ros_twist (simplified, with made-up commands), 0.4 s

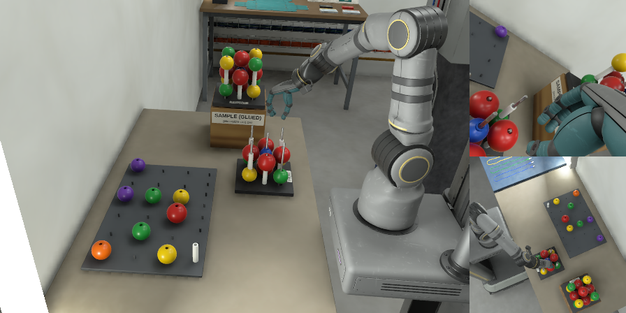R 311 -317 202, 2 0 -100, 87 -49 2, 22, tips 12 22 105, 18 56 105, 3 56 105. Base. Camera 396 811 747, 3 -85 -53, -100 -6 4

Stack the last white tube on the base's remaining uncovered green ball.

twist: {linear: {x: 0.122, y: 0.124, z: 0.036}, angular: {x: 0.00, y: 0.00, z: 0.00}}
gripper: {position: 0.023}
thumb: {thumb_x: 0.000, thumb_y: 0.000, thumb_z: 0.000}
index: {index_x: 0.000, index_y: 0.000, index_z: 0.000}
middle: {middle_x: 0.000, middle_y: 0.002, middle_z: 0.000}
cmd_vel: {linear: {x: 0.000, y: 0.000}, angular: {z: 0.000}}
